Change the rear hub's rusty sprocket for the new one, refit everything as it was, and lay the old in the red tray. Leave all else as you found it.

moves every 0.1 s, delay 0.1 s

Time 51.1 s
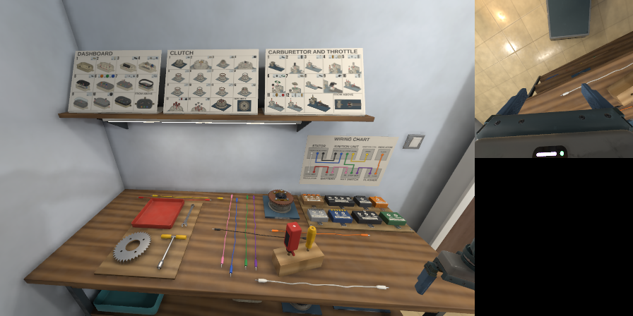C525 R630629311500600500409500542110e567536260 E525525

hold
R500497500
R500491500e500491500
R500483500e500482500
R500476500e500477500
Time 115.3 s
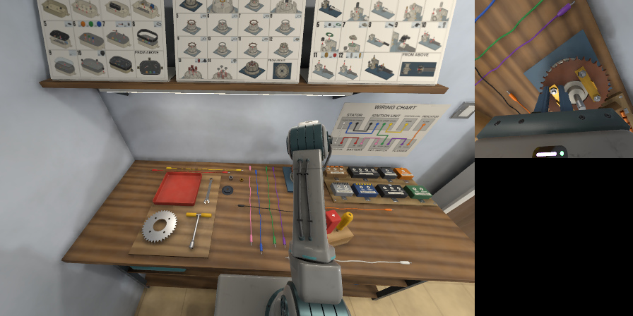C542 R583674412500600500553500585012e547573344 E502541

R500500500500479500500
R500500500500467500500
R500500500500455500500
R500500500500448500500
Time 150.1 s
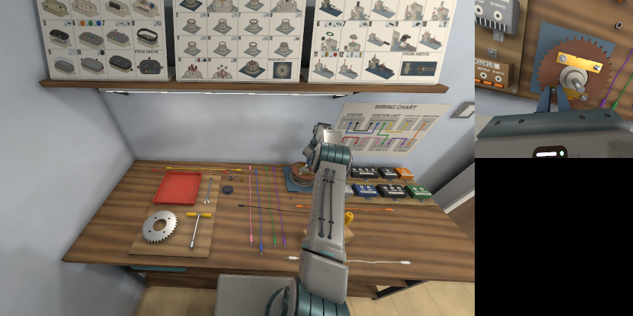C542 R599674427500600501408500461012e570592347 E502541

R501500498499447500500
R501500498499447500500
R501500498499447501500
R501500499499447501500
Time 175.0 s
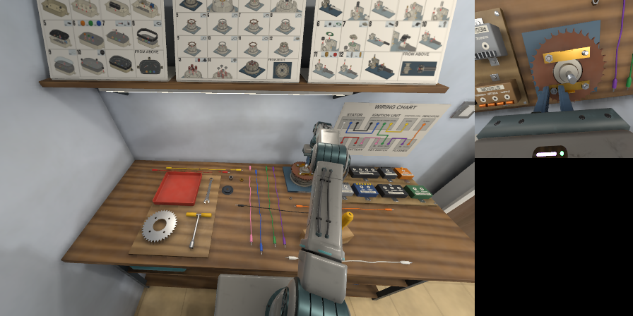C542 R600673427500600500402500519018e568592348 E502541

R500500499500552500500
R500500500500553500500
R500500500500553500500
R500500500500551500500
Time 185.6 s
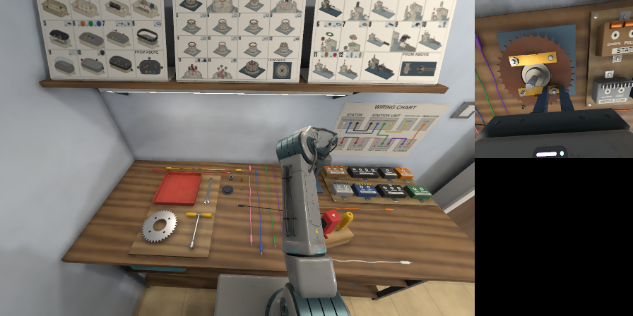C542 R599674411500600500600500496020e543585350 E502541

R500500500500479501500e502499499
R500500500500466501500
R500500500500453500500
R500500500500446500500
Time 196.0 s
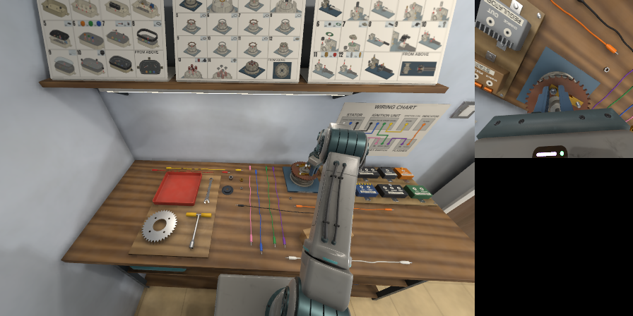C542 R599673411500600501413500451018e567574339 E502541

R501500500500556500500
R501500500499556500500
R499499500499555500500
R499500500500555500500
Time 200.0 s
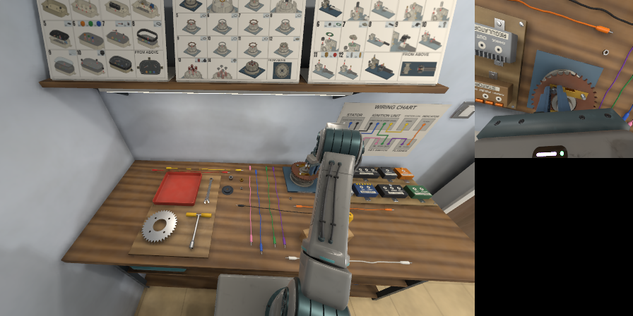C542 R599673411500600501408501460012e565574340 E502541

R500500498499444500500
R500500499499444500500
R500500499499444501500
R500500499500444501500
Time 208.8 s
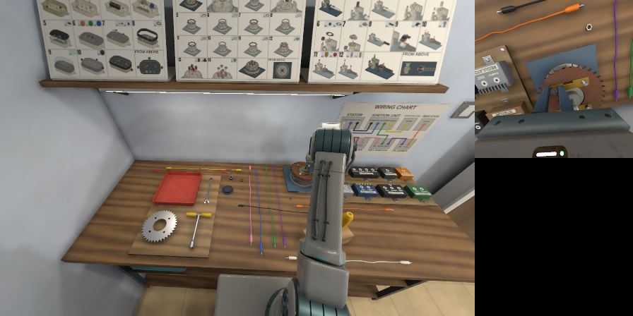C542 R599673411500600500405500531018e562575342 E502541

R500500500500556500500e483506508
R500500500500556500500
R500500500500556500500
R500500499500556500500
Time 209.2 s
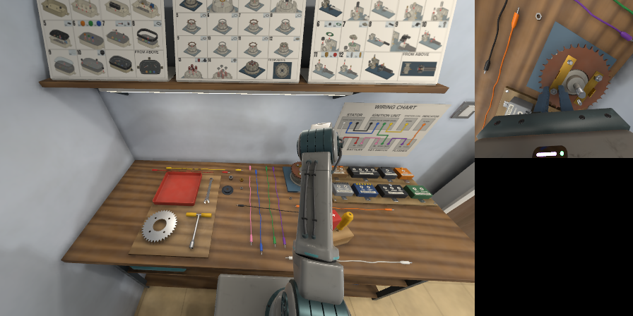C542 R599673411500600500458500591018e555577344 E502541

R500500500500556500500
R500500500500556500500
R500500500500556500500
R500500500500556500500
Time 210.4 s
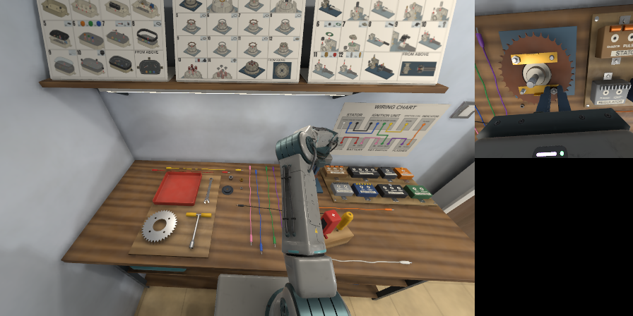C542 R599673411500600500600500497012e543585350 E502541

R500500500500484500500
R500500500500473500500
R500500500500460500500
R500500500500450501500
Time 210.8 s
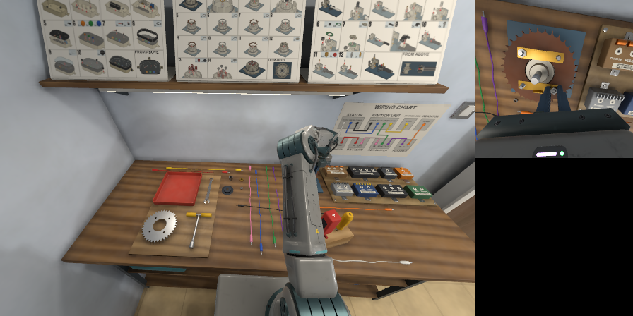C542 R599673411500600500598500518012e544584350 E502541

R500500500500445501500
R500500499500444500500
R499500499500444500500
R499500499499444500500e509494496
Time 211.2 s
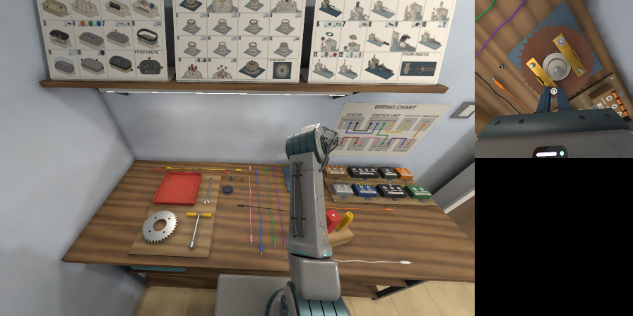C542 R599673411500600501548499588012e548580347 E502541

R499500499499444501500
R499500499499444501500
R499500499499444501500
R499500499500444501500
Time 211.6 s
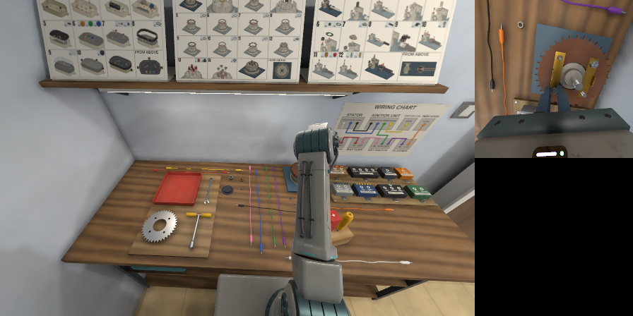C542 R599673411500600500478500598012e553578345 E502541

R499500499500445500500
R499500499499445500500
R499500499499444501500
R499500499499444501500
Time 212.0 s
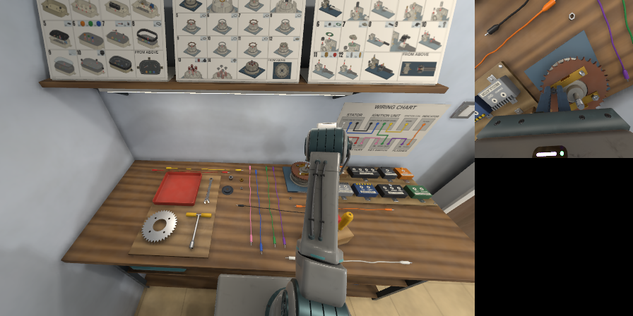C542 R599673411500600500409500541012e559575343 E502541

R499500499499444500500e511498495
R499500499500444500500
R499500499500444501500
R499500499499444501500
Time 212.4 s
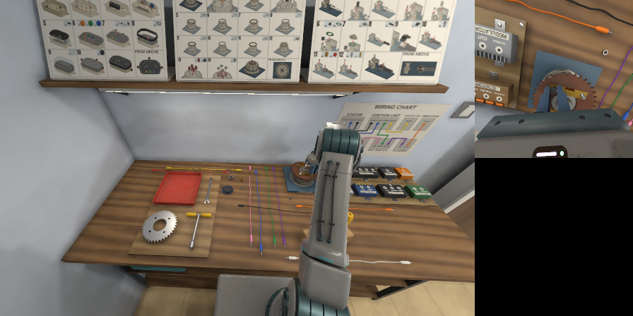C542 R599673411500600501408501460012e565574340 E502541

R499500499499444500500
R500500499500445500500
R500500499500445501500
R500500499499444500500
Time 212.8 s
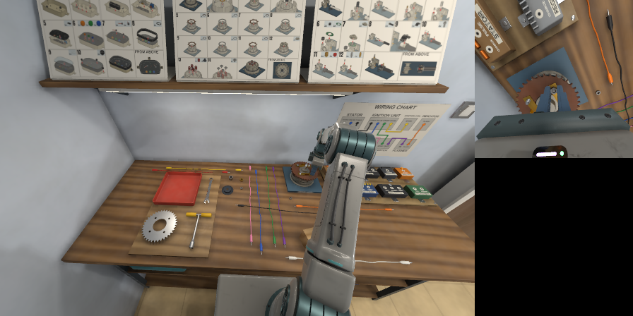C542 R599672411500600500467500406012e571573338 E502541

R500501499499444500500
R500500500500448500500
R500500500500467501500e506501498
hold
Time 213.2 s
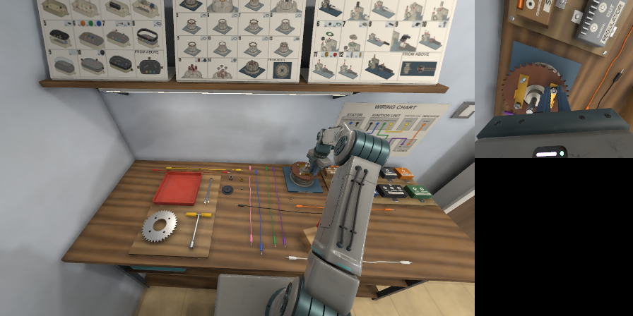C542 R599673411500600500542500409012e577574335 E502541

hold
hold
R500493499500500500500
R500486499500503500500
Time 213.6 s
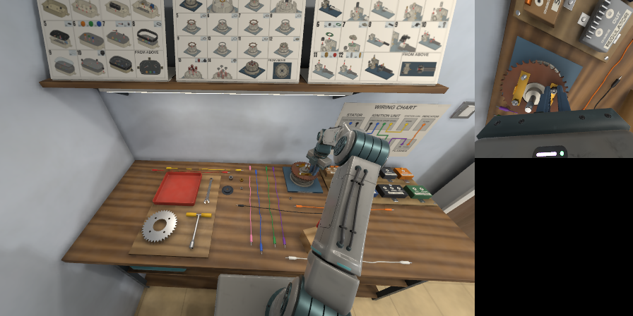C542 R599673411500600500546500411012e577574335 E502541

R501480495500517500500
R504480490500533500500
R508487482500545500500
R511497474500551500500
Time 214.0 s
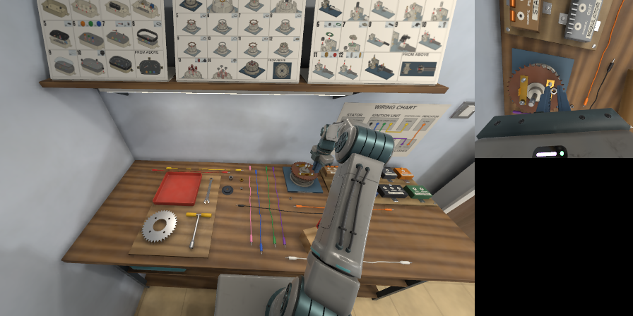C542 R600665408500600500514500401012e575569333 E502541

R513508469500554500500
R513516468500554500500
R512523470499554500500
R511527473499554500500
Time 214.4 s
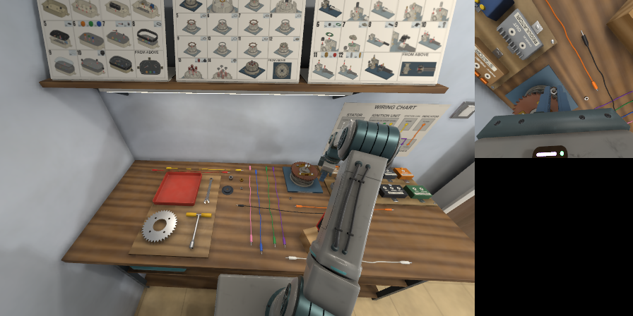C542 R605669395500600501439500421012e572563329 E502541

R510531477500554500500
R509534480500554499500
R506536485499554500500e492516516
R504534490500553500500e491519519
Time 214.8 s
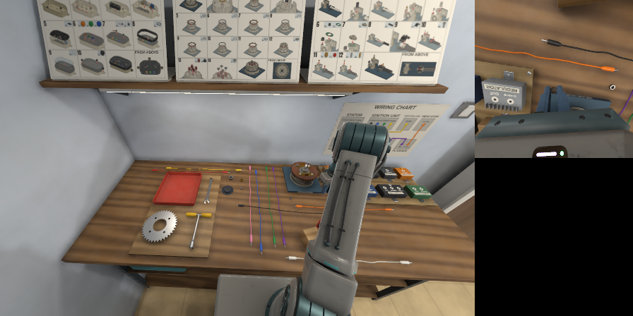C542 R609681387500600500402500479012e571565332 E502541

R502529495500549499500
R501521498500543499500
R500515500500526500500
R500510500500510500500
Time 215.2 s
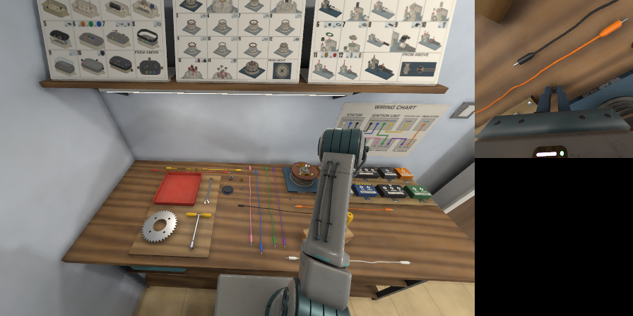C542 R611694384500600500416500554012e567573339 E502541

R501505499
hold
hold
R500503499500499500514
hold
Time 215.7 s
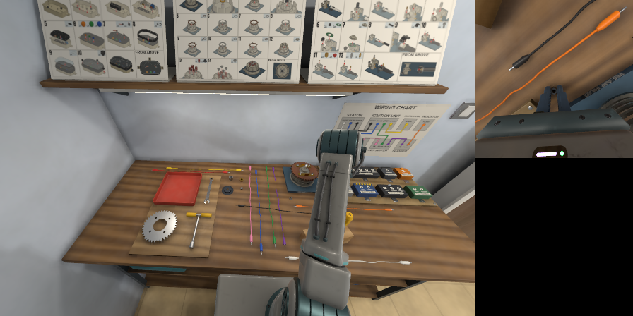C542 R611696384500600500418500557012e567575340 E502541

hold
hold
R500498500
R500490500
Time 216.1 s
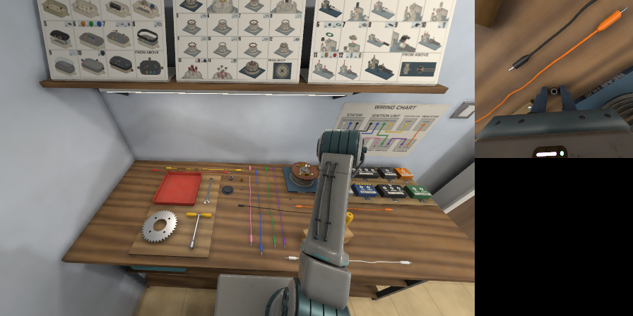C542 R611696384500600500418500557026e567575340 E502541

R499477502500503500494
R496465506500508500500
R492459513500513500500
R488456521500519500500
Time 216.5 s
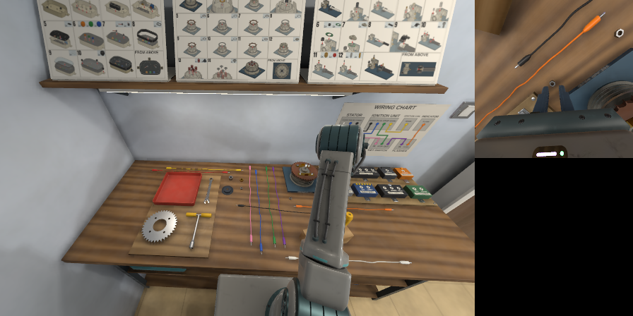C542 R610687385500600500421500561020e564570338 E502541

R484456526500526500500
R481459531500531500500
R479463535500534500500
R478468538499536500500
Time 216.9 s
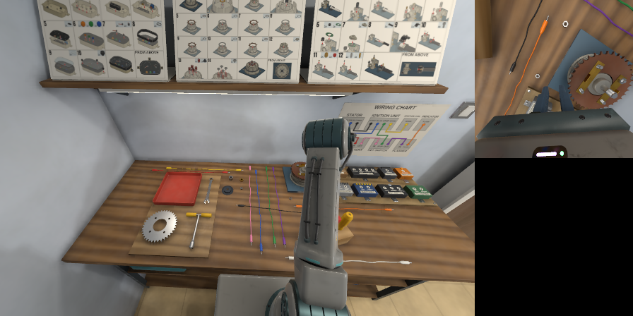C542 R602667397500600501453499588020e554566338 E502541

R477473540499537500500
R475480543500538500500
R475490542501537500500
R477503538501534500500
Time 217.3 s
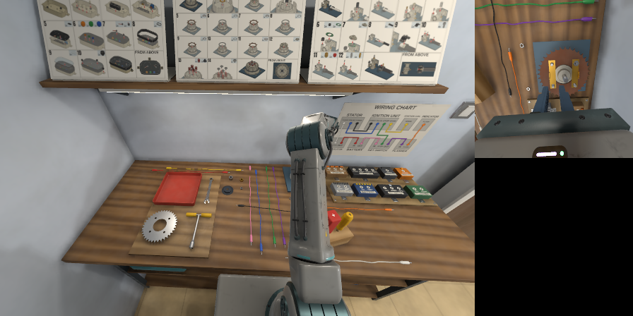C542 R592656415500600500506500600020e546572343 E502541

R482516531500530500500
R487528523500526500500
R492533515500520500500
R496530507501513500500
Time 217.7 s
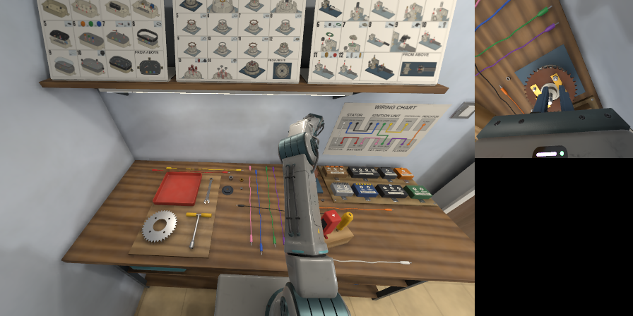C542 R584664426500600499546501589020e544585350 E502541

R499524502501506500500
R500518500501502500500
R500511500
R500504501
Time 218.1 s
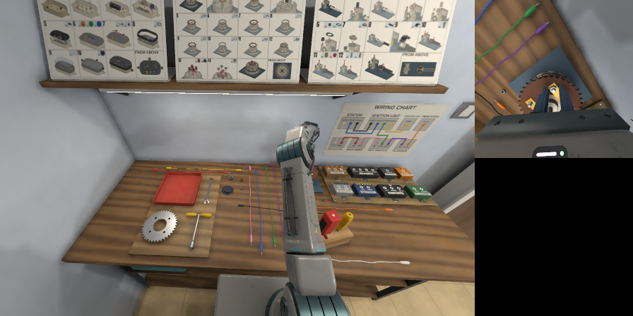C542 R584674428500600500554500584020e544592352 E502541

R500501500500500500500
hold
hold
R500499500500498500480
R500499500500494500500
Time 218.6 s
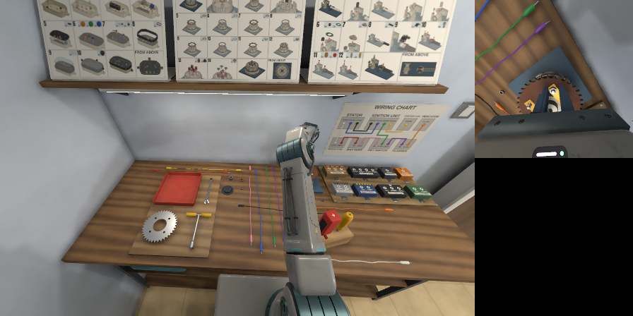C542 R584674428500600500554500584020e544592353 E502541

R500500499500484500500e499500500
R500500500500473500500
R500500500500461500500
R500500500500452500500
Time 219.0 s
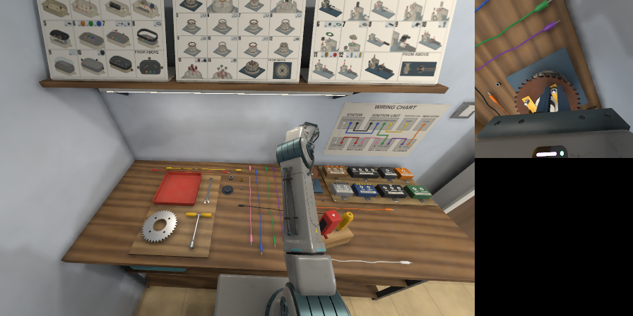C542 R584674427500600500534500594012e544592352 E502541

R500500500500448500500
R500500500500447500500
R500500500499447501500
R500500500499447501500
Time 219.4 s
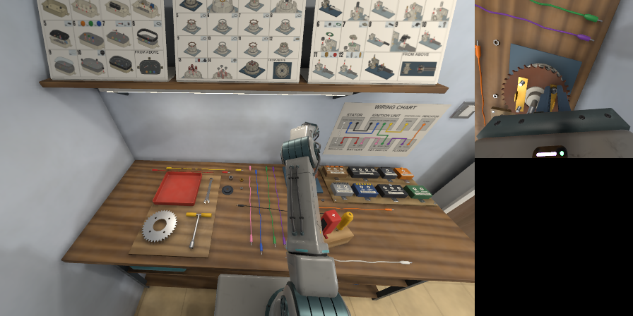C542 R583674428500600500461500592012e548589351 E502541

R500500500500447500500
R500500500500447500500e505497498
R500500500500448500500
R500500499500448500500
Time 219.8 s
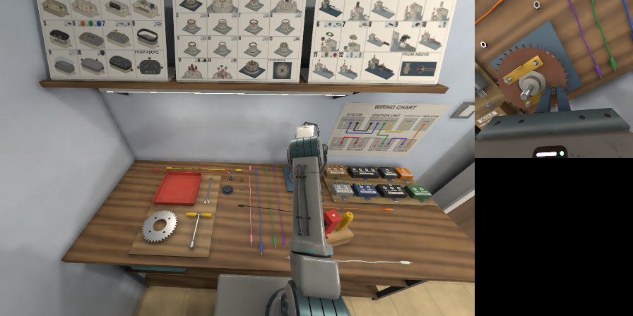C542 R583674428500600500407500538012e551588351 E502541

R500500499500447500500
R500500499499447500500
R501500499499447500500
R501500499499448500500
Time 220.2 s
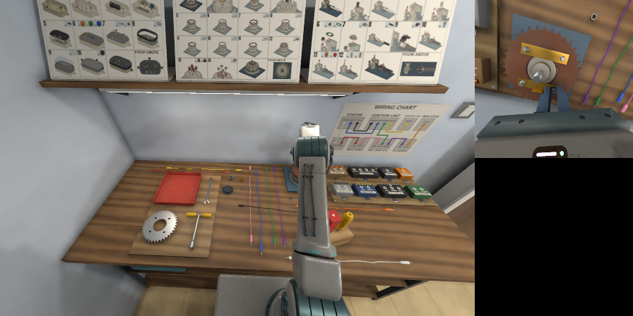C542 R583674428500600500408500462012e555586349 E502541

R501500500500448501500
R501500500500447501500
R501500500500447500500
R501500500500448500500
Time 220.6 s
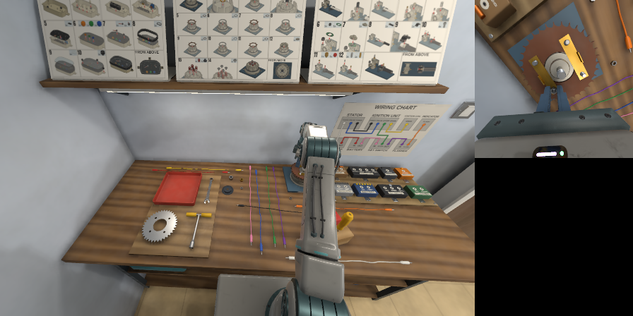C542 R583674428499600500461500408012e560586348 E502541

R501500500500448500500e506500498
R501500500500447500500
R501500500500447500500
R501500500500451500500
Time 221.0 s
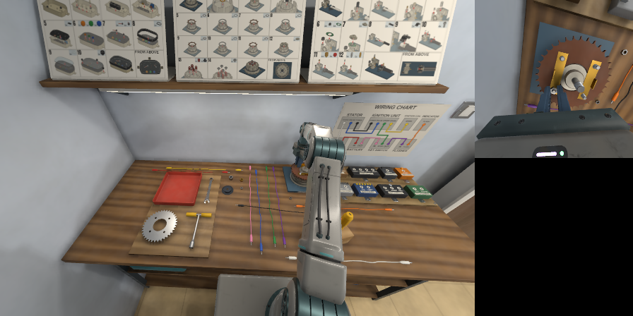C542 R583674428500600500537500407012e563586347 E502541

R501500500500469500500
hold
hold
R501500501500500500500
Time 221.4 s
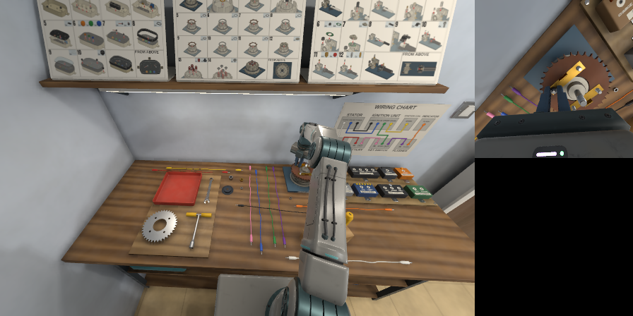C542 R583674427500600500575500434012e566586346 E502541

hold
hold
R501500501500503500510
R501500501501507500506
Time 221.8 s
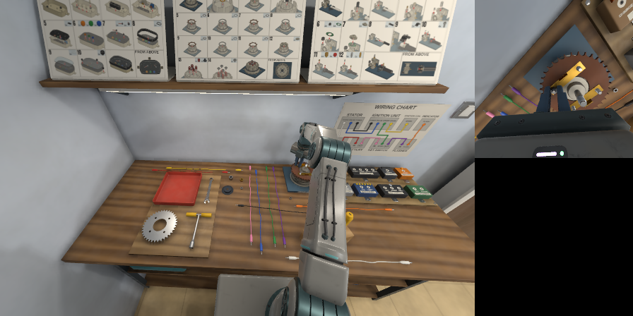C542 R583674427500600500576500435012e566586346 E502541

R501500501501517499500
R499500500500528499500
R498500500500539500500
R500500500500548500500
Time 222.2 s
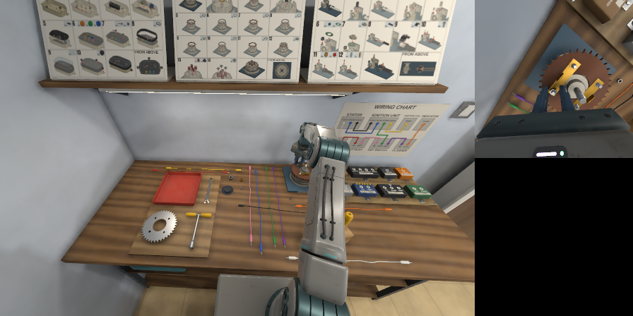C542 R583674428500600500558500419018e565586347 E502541

R501499499500552500500
R499500500500553500500
R500500500500553500500
R500500500500552500500
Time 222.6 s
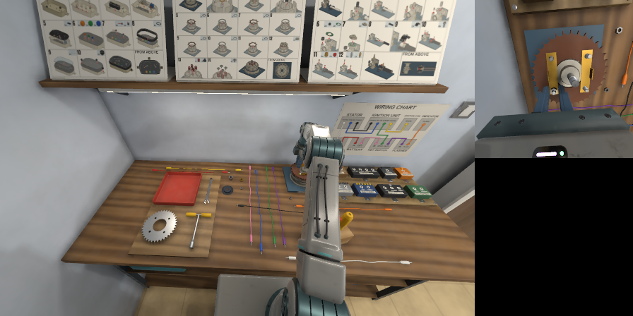C542 R583674428500600500488500401018e561586348 E502541

R500500500500552500500
R500500500500553500500
R500500500500553499500e487502504
R500500500500552499500
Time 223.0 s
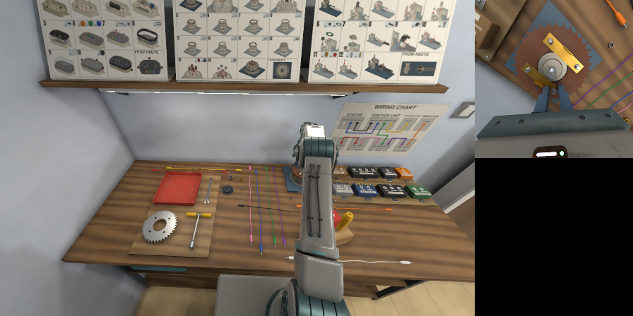C542 R583674428500600500429500430018e557586349 E502541

R500500500500552500500
R501500500500553500500
R501500500500553500500
R499499500500552500500
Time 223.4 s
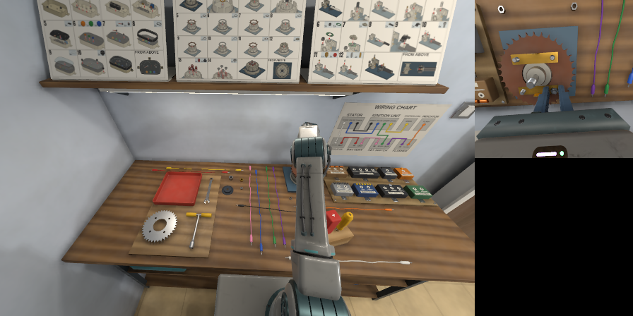C542 R584674428500600500401500511018e553588350 E502541

R500499499500552500500
R500500500500553500500
R500501500500553499500e487506503
R500500500500551499500
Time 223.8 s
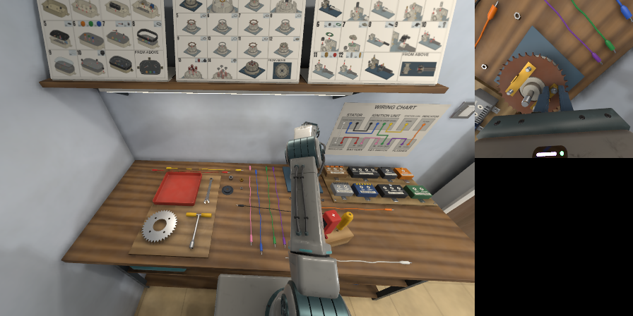C542 R583674428500600500437500577018e550589351 E502541

R499499500501544500500
R501500500501537500500
R501500500500530500500
R500501500500522500482
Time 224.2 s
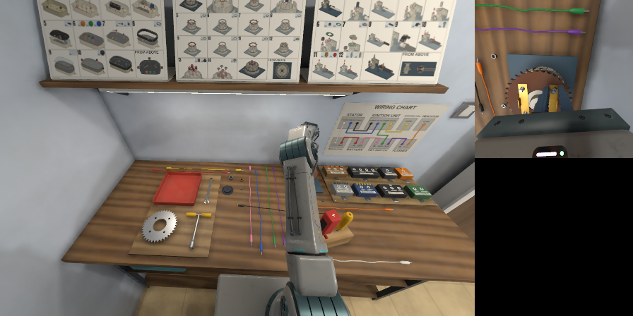C542 R583674428500600500492500600018e546590352 E502541

hold
R500500500500498500500
R500500500500485500500
R500500500500473500500
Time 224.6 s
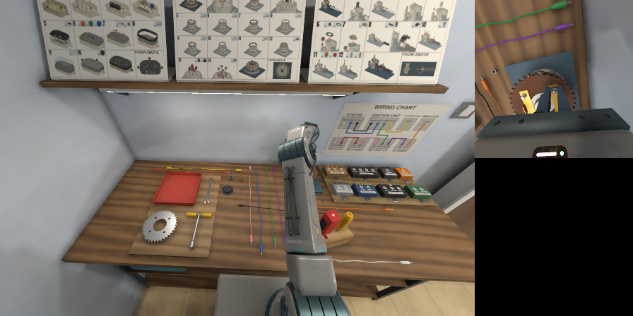C542 R584674428500600500515500599012e545591352 E502541

R500500500500461500500
R500500500500452500500
R500500500499448500500
R500500500499447500500
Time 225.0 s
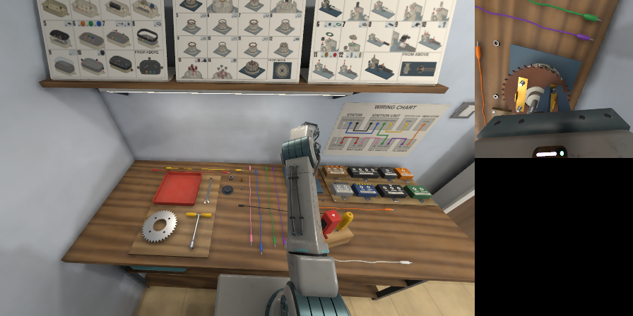C542 R584674428500600500472500596012e548589351 E502541

R500500500500447501500e507497498
R500500499500447501500
R500500499500447500500
R500500499499447500500
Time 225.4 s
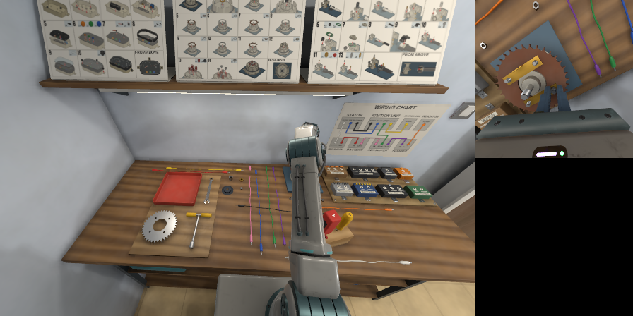C542 R583674428500600500408500539012e551588350 E502541

R500500499499447500500
R500500499500448500500
R501500499500448500500
R501500499499447500500
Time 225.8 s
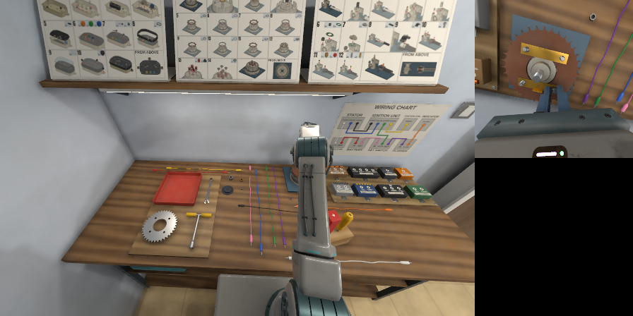C542 R583674428500600500407500463012e555586349 E502541

R501500499499447500500
R501500499500447500500
R501500500500447500500
R501500500500447500500e507500498
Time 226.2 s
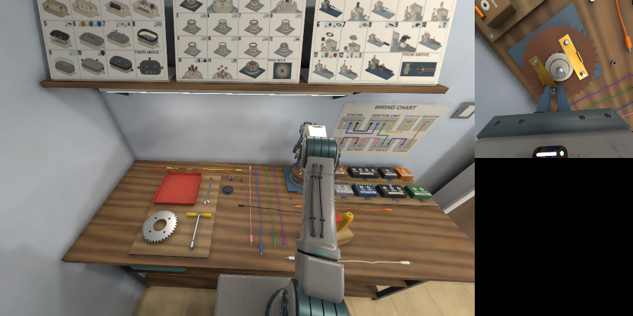C542 R583674428500600500452500412012e560586348 E502541

R501500500500447500500
R501500500500447500500
R501500500500447500500
R501500500500451500500
